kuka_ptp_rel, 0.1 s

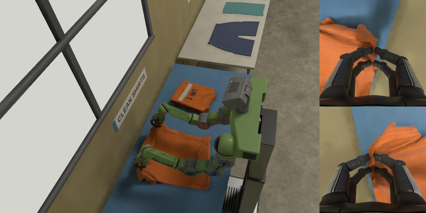R joints -4 22 21 72 143 111 -24, 684 -166 977, 42 0 -91, -90 14 -42, 0, tips 18 -10 144, 18 5 142, -18 8 143, -18 -8 143. L joints 1 17 33 64 147 107 -27, 685 207 978, 43 0 -91, 90 14 42, 0, tips 18 9 143, 18 -6 142, -18 -9 143, -18 7 143. Torso joints 773. Base. Camera 26 977 2710, 30 -58 -76, -94 -31 -13

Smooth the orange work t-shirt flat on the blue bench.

R: PTP_REL {A1 0.15, A2 0.62, A3 -1.18, A4 -0.67, A5 1.83, A6 -3.07, A7 1.12}
L: PTP_REL {A1 0.17, A2 0.93, A3 -1.47, A4 -0.71, A5 1.60, A6 -2.85, A7 1.13}
